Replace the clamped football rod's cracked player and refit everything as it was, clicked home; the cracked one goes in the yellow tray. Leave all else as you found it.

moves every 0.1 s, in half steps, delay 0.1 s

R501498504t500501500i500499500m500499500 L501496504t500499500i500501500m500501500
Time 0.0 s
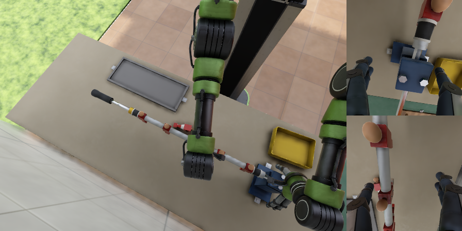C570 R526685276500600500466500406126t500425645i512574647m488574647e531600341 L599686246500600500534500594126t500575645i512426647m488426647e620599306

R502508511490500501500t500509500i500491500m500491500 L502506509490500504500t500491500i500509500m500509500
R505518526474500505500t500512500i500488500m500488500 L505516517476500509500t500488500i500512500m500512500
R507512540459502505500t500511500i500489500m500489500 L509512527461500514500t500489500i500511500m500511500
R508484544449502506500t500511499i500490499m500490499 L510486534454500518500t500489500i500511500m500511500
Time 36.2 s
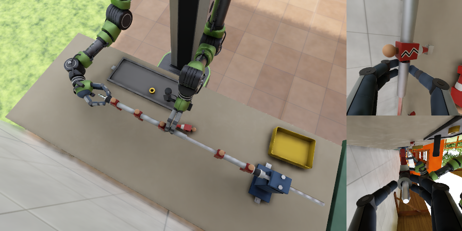C570 R426690339589500455545500589025t500478645i512520647m488519646e435677449 L501689303460547421521588542017t500516644i512482646m488482646e549684412

Rt500506498i500496499m500495499
hold
hold
R488500508
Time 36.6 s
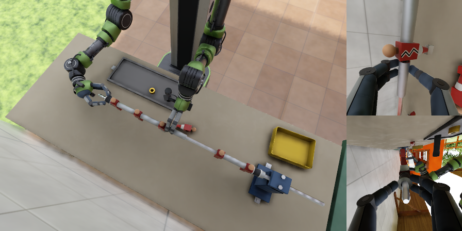C570 R426690339589500455545500589024t500479645i512520647m488519647e435677449 L501689303460547421521588542017t500516644i512482646m488482646e549684412

R480500513
R480498513
hold
R496498504i500495498m500494498
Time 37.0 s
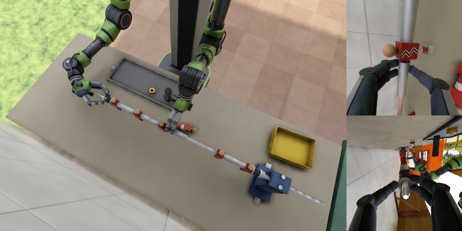C570 R423690340589500455545500589024t500479645i512520647m488519647e434677449 L501689303460547421521588542017t500516644i512482646m488482646e549684412

hold
hold
R480498513t500506499
R456500524
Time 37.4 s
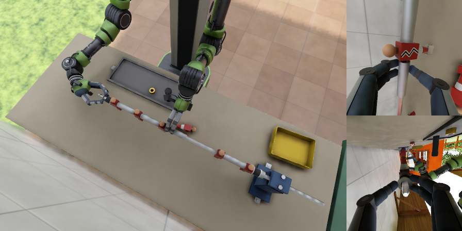C570 R423690340589500455545500589024t500479645i512520646m488519647e433677449 L501689303460547421521588542017t500516644i512482646m488482646e549684412

R436500534
R432498541498498504500
R451494559496488520500
R477486573491476538500
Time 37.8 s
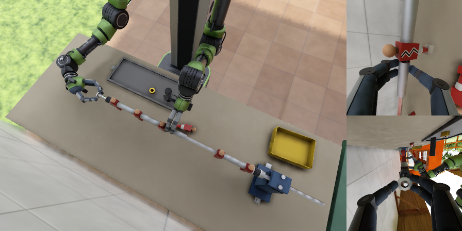C570 R413690346589500455545501589023t500479645i512520646m488519647e428675449 L501689303460547421521588542017t500516644i512482646m488482646e549684412

R508480585488464555500
R532480588486456564500t500507498
R552484580484452569500t500508497i500494498m500493498
R565490568484452571500
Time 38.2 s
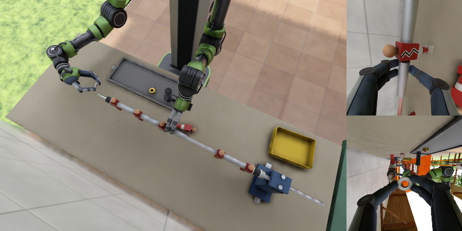C570 R414688359592526472524518596023t500479645i512520646m488519647e429677452 L501689303460547421521588542017t500516644i512482646m488482646e549684412

R583500549484452571500
R599510531484452571500
R614522512484452571500
R626530498483452570500
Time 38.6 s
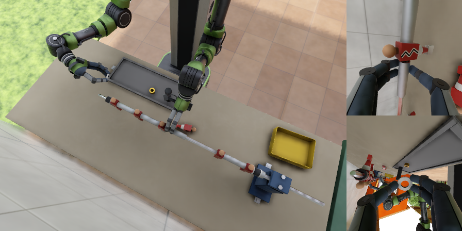C570 R427689367579561492488529595023t500480645i512520646m488519647e436679453 L501689303460547421521588542017t500516644i512482646m488482646e549684412

R634534489483452570500t500506498m500494498
R637538486484452569500t500505499i500496499m500495499
R638538485483452570500
R639540486483454570500
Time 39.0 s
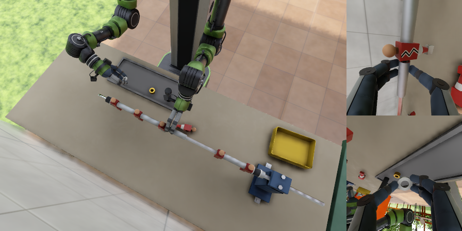C570 R448696366549587503451524584023t500479645i512520646m488519647e447681453 L501689303460547421521588542017t500516644i512482646m488482646e549684412

R638540488483454570500i500495499
R631544489484456566500t500507498
R601554492486466550500i500494498m500494498
R567558496492478532500
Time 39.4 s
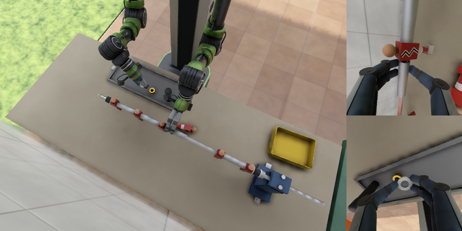C570 R470704364510599503425506566023t500479645i512520646m488519647e458682454 L501689303460547421521588542017t500516644i512482646m488482646e549684412

R533546500495490515500m500493498
R513524502498496507500t500505498i500496499m500495499
hold
hold
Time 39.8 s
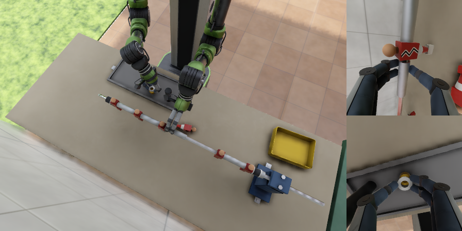C570 R475711363500600500420499560023t500479645i512520646m488519647e460683455 L501689303460547421521588542017t500516644i512482646m488482646e549684412

R501500501499500499500
hold
hold
R499498501
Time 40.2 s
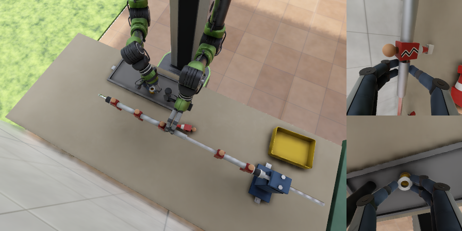C570 R476711363500600500420500560023t500479645i512520646m488519647e460683455 L501689303460547421521588542017t500516644i512482646m488482646e549684412

R499506501
R497520503
R497524503
R497518503
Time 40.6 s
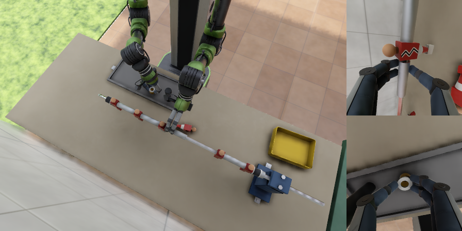C570 R475713363500600500420500560023t500479645i512520646m488519647e460683456 L501689303460547421521588542017t500516644i512482646m488482646e549684412

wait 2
Rt500506498m500495498
Rt500507498i500494498m500494498
Rt500506499i500496499m500495499
R501502501t500502500i500499500m500499500
Rt500499500i500501500m500501500
Rt500498500i500502500m500502500
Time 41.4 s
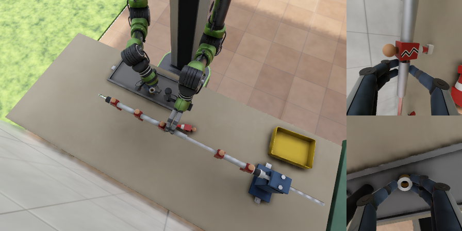C570 R475714363500600500420500560025t500478645i512521646m488519647e460683456 L501689303460547421521588542017t500516644i512482646m488482646e549684412

R500502503t500496500i500503500m500503500
Rt500496500i500505500m500504500
R497494503t500488500i500512500m500514500
R489464502502504493500t500490500m500512500
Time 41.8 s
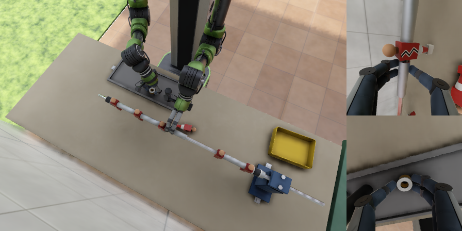C570 R475715363500600500420500560037t500472645i512526646m488525647e460683457 L501689303460547421521588542017t500516644i512482646m488482646e549684412

R471434504503510486500
R433422507507522466500
R398430512512534448500
R370444516516544434500
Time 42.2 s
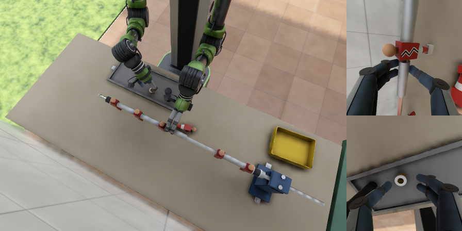C570 R467704364516599503427510568051t500465645i512534646m488534647e456682454 L501689303460547421521588542017t500516644i512482646m488482646e549684412

R359448518516546429500
R358450519517548427500
R360452519517548427500
R362454518517548427500
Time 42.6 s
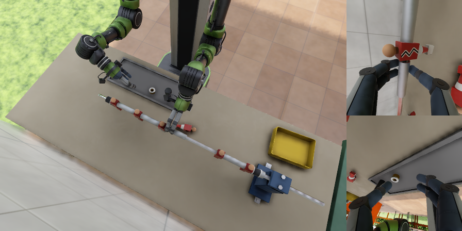C570 R444696366555583502457527586052t500465645i512534646m488534647e444681453 L501689303460547421521588542017t500516644i512482646m488482646e549684412

R365456515516548429500
R375462503516548429500
R390472490516548429500
R411484468516546429500
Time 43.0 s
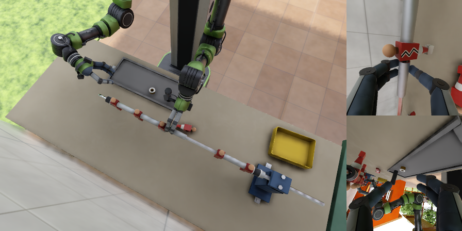C570 R424688367583554489494528596052t500465645i512534646m488534647e433678453 L501689303460547421521588542017t500516644i512482646m488482646e549684412

R429496449517548427500
R445506428516548429500
R461514416517548430500
R493516412515542440500
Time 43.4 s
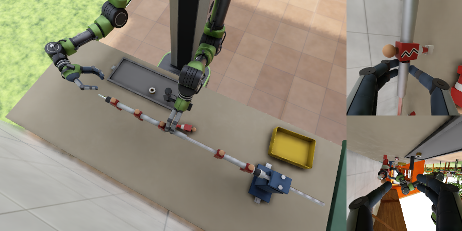C570 R413688356593518468530514595052t500465645i512534646m488534647e428676451 L501689303460547421521588542017t500516644i512482646m488482646e549684412

R526514413512534451500
R554508429
R565504446503510486500
R551502470
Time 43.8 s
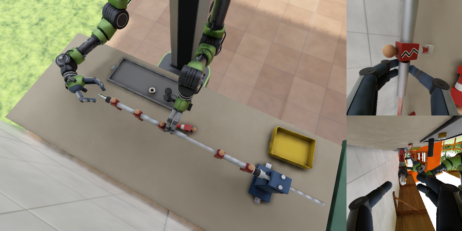C570 R419689343590500456544500590052t500465645i512534646m488534647e432676449 L501689303460547421521588542017t500516644i512482646m488482646e549684412

R529500487
hold
hold
hold
hold
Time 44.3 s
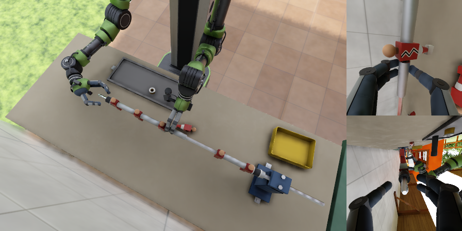C570 R422689341589500455545500589052t500465645i512534646m488534647e433677449 L501689303460547421521588542017t500516644i512482646m488482646e549684412

hold
R504498502
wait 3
R516500494t500504500i500496500m500495500
R529500484t500505500i500495500
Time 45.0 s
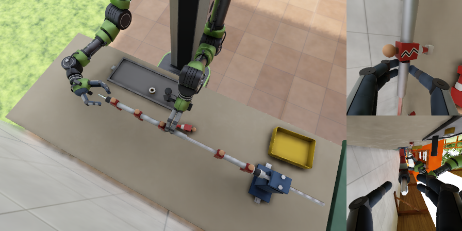C570 R423689341589500455545500589052t500465645i512534646m488534647e434677449 L501689303460547421521588542017t500516644i512482646m488482646e549684412

R539500480m500495500
R538500482t500505500i500495500m500494500
R526500487500502500500t500505500i500495500m500494500
Ri500495500m500494500
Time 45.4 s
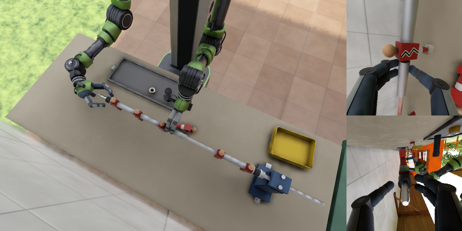C570 R428690338589500455545500589039t500471645i512528646m488527647e436677449 L501689303460547421521588542017t500516644i512482646m488482646e549684412

R504498499t500504500i500495500m500494500
Rt500504500i500495500m500494499
Rt500504500i500495500m500494499
Rt500504500i500495500m500495500
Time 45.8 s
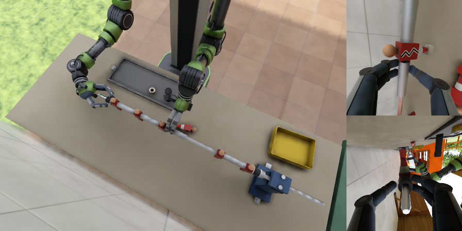C570 R429690337589500454546500589028t500476645i512522646m488520647e436678449 L501689303460547421521588542017t500516644i512482646m488482646e549684412

Rt500504500i500495500m500496500
Rt500499500i500495500m500501500
Rt500499500i500495500 Lt500488495
Rt500502499i500499499m500497499
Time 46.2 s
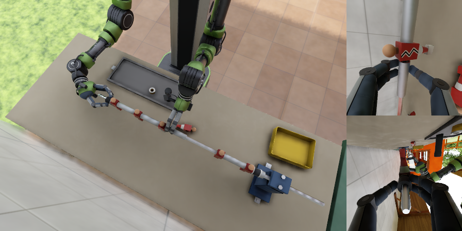C570 R429690337589500454546500589023t500478645i512517647m488519647e436678449 L501689303460547421521588542017t500516644i512482646m488482646e549684412

Rt500508498i500497498m500493498
Rt500508498i500497498
Rt500508498i500496499m500492498
Rt500508498i500495499
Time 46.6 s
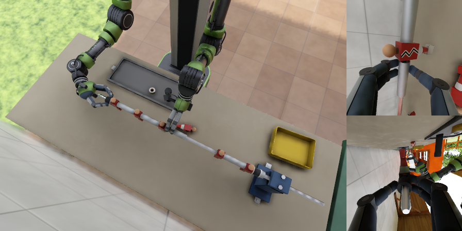C570 R429690337589500454546500589020t500480645i512515646m488518646e436678449 L501689303460547421521588542017t500516644i512482646m488482646e549684412

hold
Rm500491497 Lt500487495i500512495
hold
R491498508
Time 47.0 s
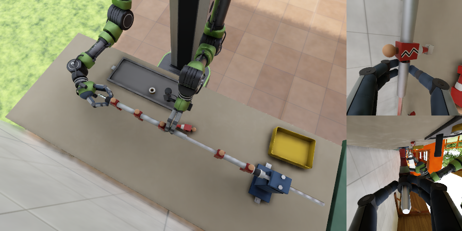C570 R429690337589500454546500589019t500480645i512515646m488518647e436678449 L501689303460547421521588542017t500516644i512482646m488482646e549684412

R468498518
R442498531
R425498539
R419498545
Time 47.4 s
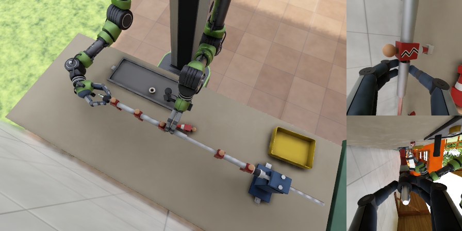C570 R423690340589500454546500589019t500480645i512515646m488518647e433677449 L501689303460547421521588542017t500516644i512482646m488482646e549684412

R417498546
R428496552497494508500
R455492566493482525500
R485484576491472543500
